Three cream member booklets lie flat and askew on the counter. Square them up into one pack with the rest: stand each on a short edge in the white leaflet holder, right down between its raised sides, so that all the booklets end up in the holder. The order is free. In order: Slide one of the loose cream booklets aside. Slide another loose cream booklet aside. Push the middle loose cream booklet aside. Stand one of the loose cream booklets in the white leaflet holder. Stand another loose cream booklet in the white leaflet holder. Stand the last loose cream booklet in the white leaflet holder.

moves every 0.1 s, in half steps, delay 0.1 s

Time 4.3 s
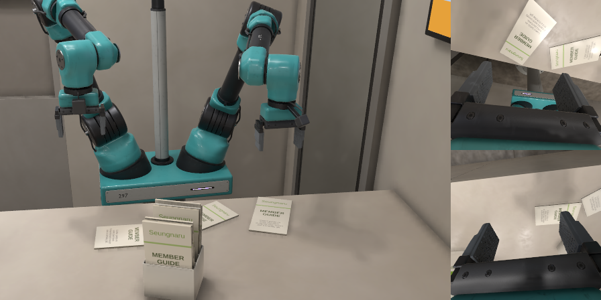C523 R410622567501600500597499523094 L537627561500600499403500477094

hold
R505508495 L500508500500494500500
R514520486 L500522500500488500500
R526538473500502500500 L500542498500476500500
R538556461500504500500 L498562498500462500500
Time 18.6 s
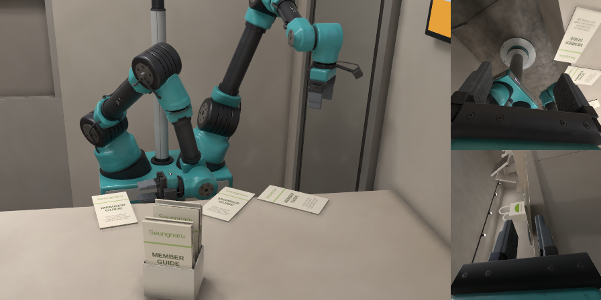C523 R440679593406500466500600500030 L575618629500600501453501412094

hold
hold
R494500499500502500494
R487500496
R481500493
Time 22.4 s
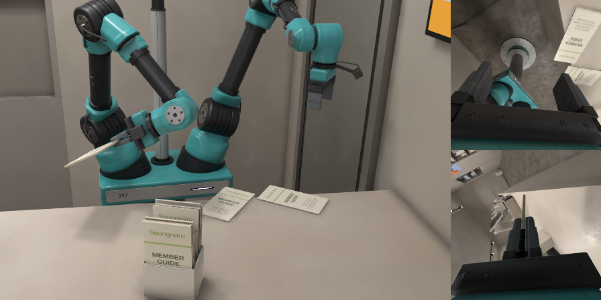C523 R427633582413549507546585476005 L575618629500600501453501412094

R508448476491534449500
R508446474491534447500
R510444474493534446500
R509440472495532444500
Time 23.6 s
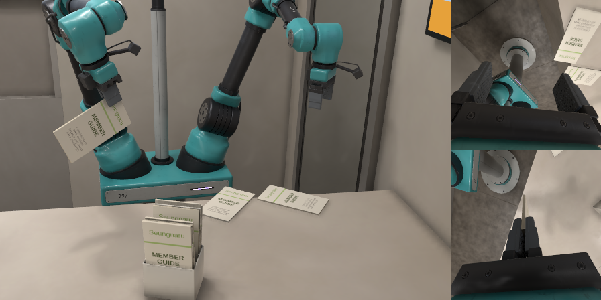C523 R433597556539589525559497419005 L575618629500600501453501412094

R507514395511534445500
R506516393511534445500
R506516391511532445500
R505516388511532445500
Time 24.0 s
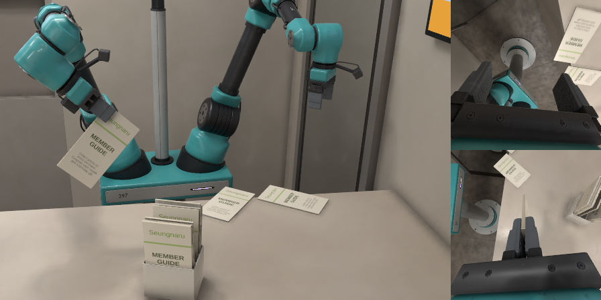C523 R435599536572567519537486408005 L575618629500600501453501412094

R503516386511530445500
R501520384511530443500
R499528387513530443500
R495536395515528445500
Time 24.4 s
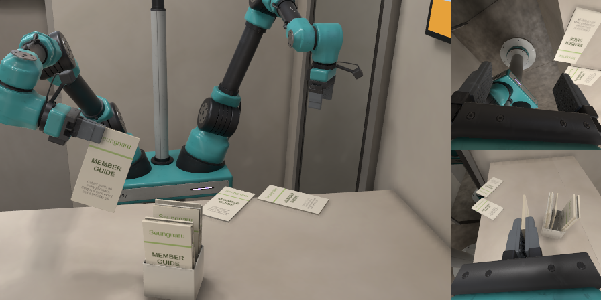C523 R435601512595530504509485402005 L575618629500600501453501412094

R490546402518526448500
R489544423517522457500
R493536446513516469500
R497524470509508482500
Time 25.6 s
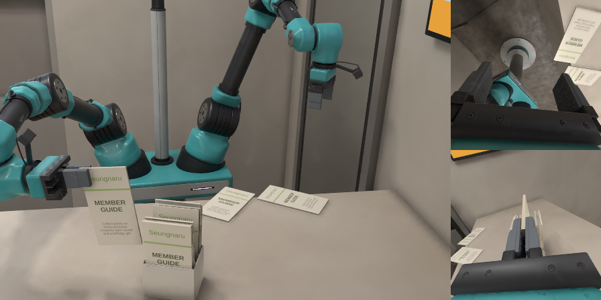C523 R435612487598487483483502401005 L575618629500600501453501412094

R582504490
R585504490500502500500
R580504491
R566506495
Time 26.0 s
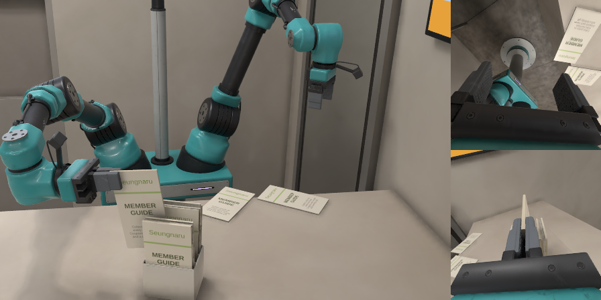C523 R452613485597486482482502402005 L575618629500600501453501412094

R546508498
R527508502502502500500
R511512502
R500516502
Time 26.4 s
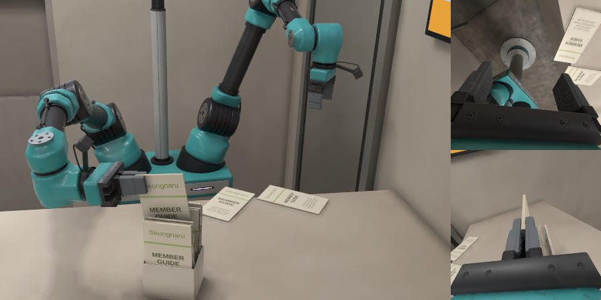C523 R463614485597486482482503402005 L575618629500600501453501412094

R496520501
R492520501
R494522503
R500526500500498502500
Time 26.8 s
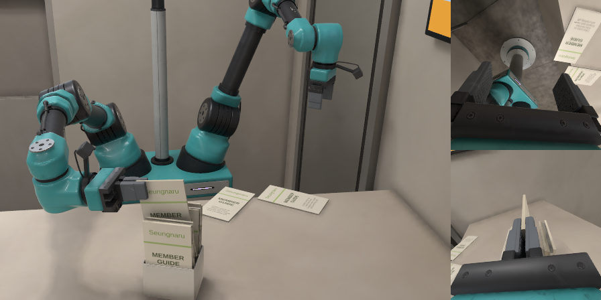C523 R463618485597486481481503402005 L575618629500600501453501412094

R508530499501498506500
R514536498500500510500
R516538499498500512500
R516538499498500512500
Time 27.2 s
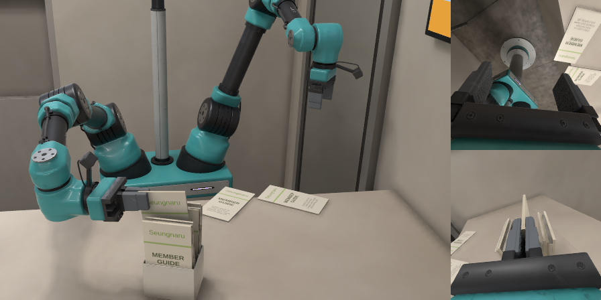C523 R464625485598490482482502402005 L575618629500600501453501412094

R512534502498500511500
R509530507495500507500
R508528509493500505500
R506528509492500503500
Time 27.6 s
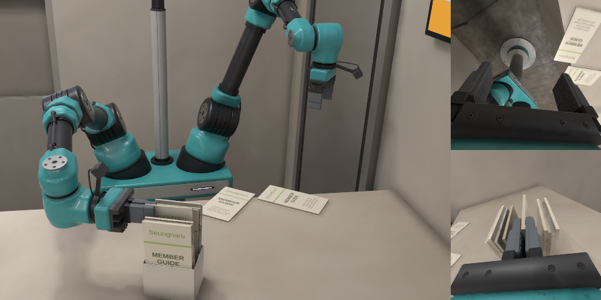C523 R467632485598497482482498402005 L575618629500600501453501412094

R506524509492500503500
R503518508494500503500
R503516504
hold
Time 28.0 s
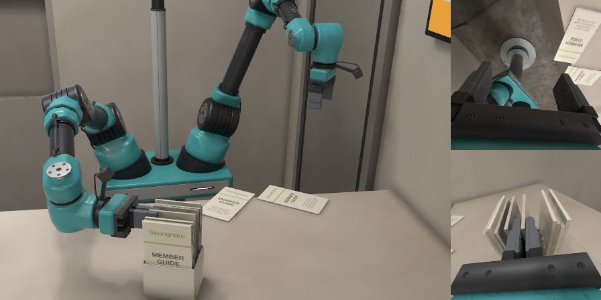C523 R468637487598498482482493402005 L575618629500600501453501412094

hold
hold
R500500500500500500500
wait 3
R500500500500500500510
R500500500500500500508
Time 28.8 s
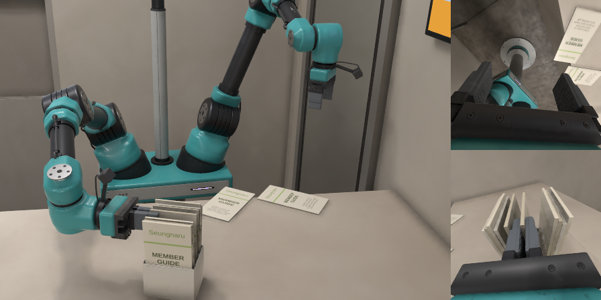C523 R468637487598498482482492402005 L575618629500600501453501412094

hold
hold
hold
R492500501
R480498503
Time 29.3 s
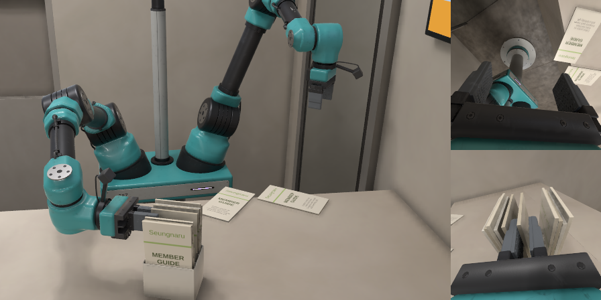C523 R468637487598498482482492402013 L575618629500600501453501412094

R465490508
R452484514
R453482532494500503500
R465486557487502506500
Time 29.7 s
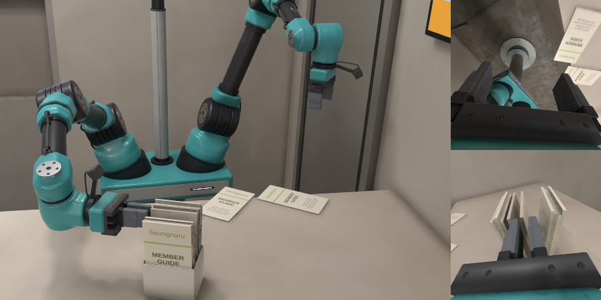C523 R461636489598498482481492402013 L575618629500600501453501412094

R484492584477502508500
R503504603469504511500
R520514616467504512500
R530524619465504512500
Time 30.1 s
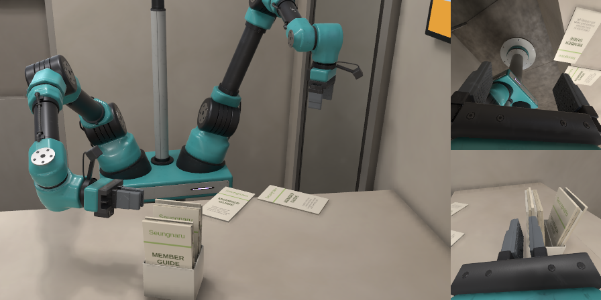C523 R457634506598501479480476405013 L575618629500600501453501412094

R540532617466504514500
R546534616464504514500
R545536612465504512500
R545536610465502512500
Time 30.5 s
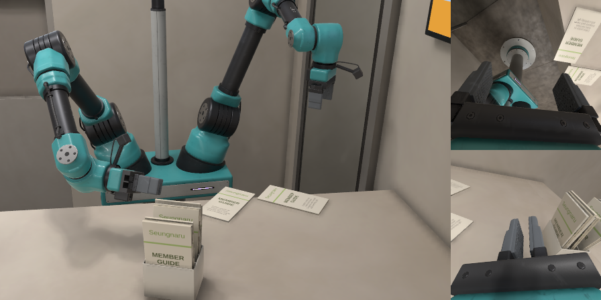C523 R465641531596504473479450416013 L575618629500600501453501412094

R546536614466502514500
R543536612465504512500
R543536610465504512500
R545536610465504512500
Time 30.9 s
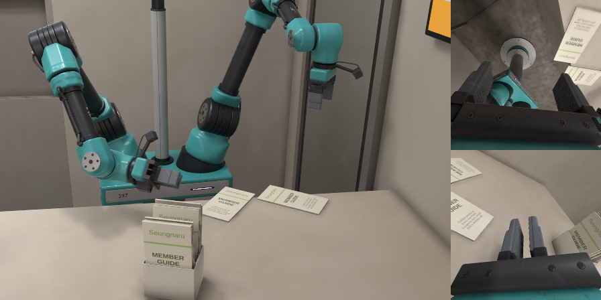C523 R475648555595505469482428433013 L575618629500600501453501412094

R548536614465504512500
R545536612465504512500
R543536612465504512500
R543536610465504512500
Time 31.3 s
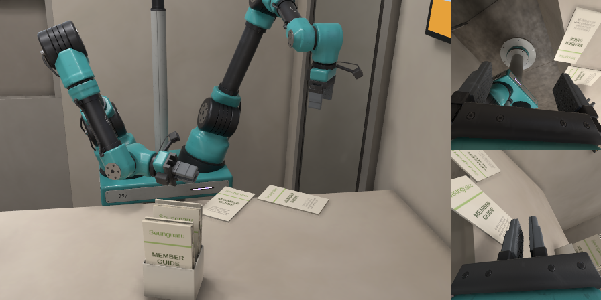C523 R485656579593505463487412455013 L575618629500600501453501412094

R539540599464504512500
R532548584463504510500
R522560559465504510500
R511568531469504509500
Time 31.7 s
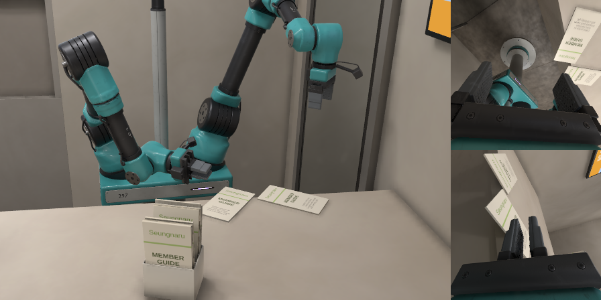C523 R493666601591503458494402480013 L575618629500600501453501412094

R504562512477504508500
R501546504485502505500
R500524500490500504500
R500508500
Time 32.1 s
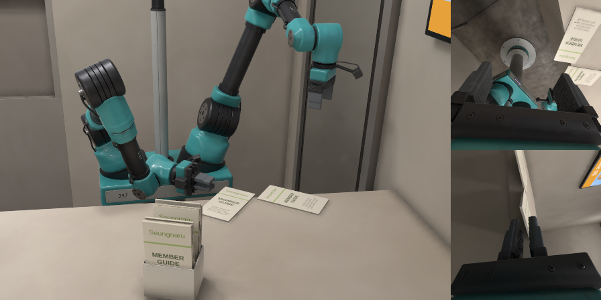C523 R494679605589501455500400498013 L575618629500600501453501412094

hold
hold
R506500497500500500511
R511500494
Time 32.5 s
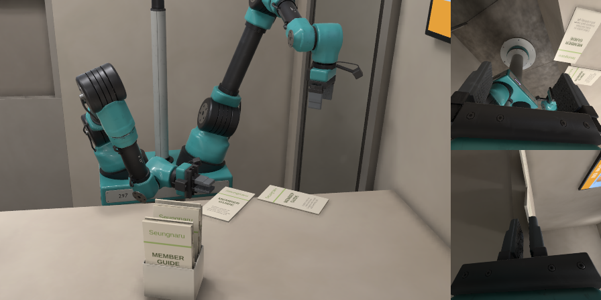C523 R494680605589501455501400500013 L575618629500600501453501412094

R521498490
R526498485500500498500
R530498485
R532498483
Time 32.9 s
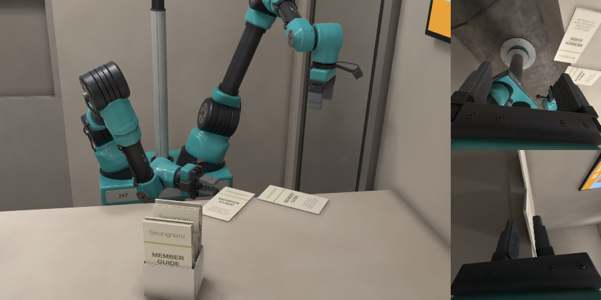C523 R499679603589500455500400500024 L575618629500600501453501412094

R532498484
R530498485
R523498490
R513500494
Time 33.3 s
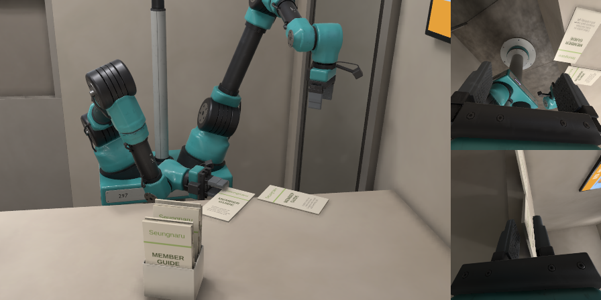C523 R506679600589500455500400500024 L575618629500600501453501412094

R505500495
hold
hold
hold
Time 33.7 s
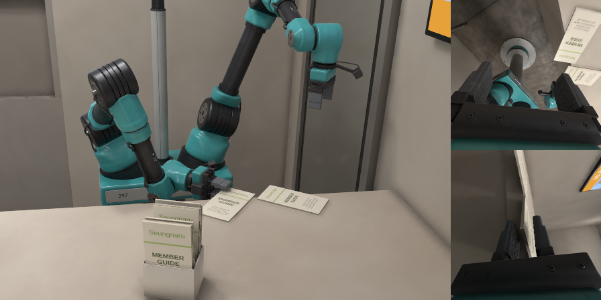C523 R507679599589500455500400500024 L575618629500600501453501412094

R500500500500500500476
hold
hold
hold
hold
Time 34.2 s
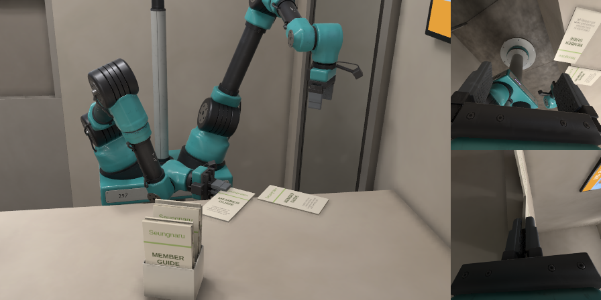C523 R507679599589500455500400500005 L575618629500600501453501412094

hold
R500494500
R500484500
R495466493504500499500
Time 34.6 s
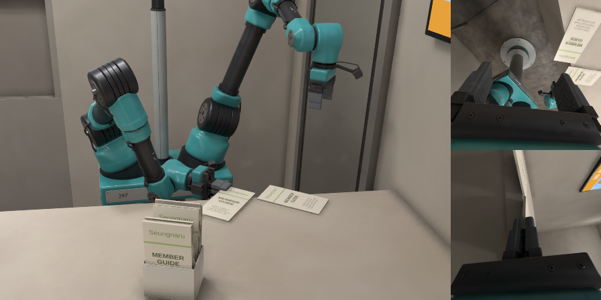C523 R507678599589500455500400500005 L575618629500600501453501412094

R485446482510498496500
R472430468515496493500
R461422452521496490500
R454422441527494489500
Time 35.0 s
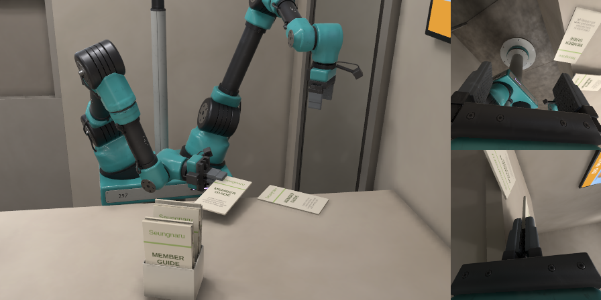C523 R503665593590500457496400491005 L575618629500600501453501412094

R449422436531494489500
R448420434531494489500
R448420434531494489500
R448420434531494489500
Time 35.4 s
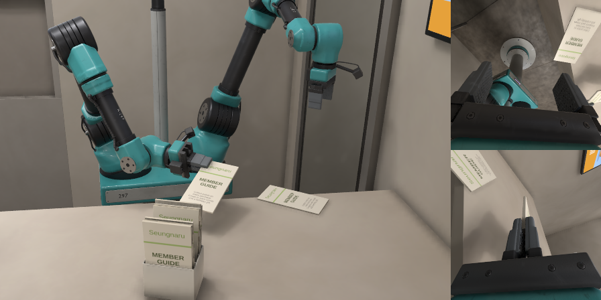C523 R492647580592501462488406469005 L575618629500600501453501412094

R448418434530494487500
R446422430530494487500
R446428430532494486500
R441438427533496488500
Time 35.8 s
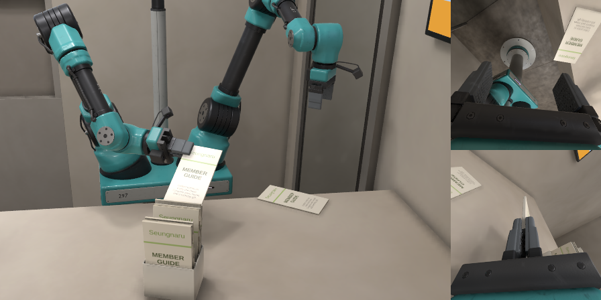C523 R480630565595500467482417447005 L575618629500600501453501412094

R436454420533496488500
R433470414532494486500
R430480410530494487500
R430484410530494487500
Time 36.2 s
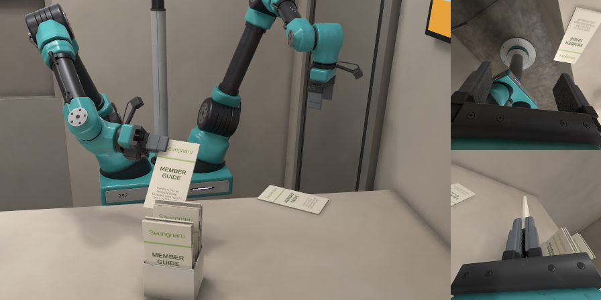C523 R465621547596499472479434428005 L575618629500600501453501412094

R428484411532494486500
R430486410532496486500
R428484411530496487500
R428484407530494487500
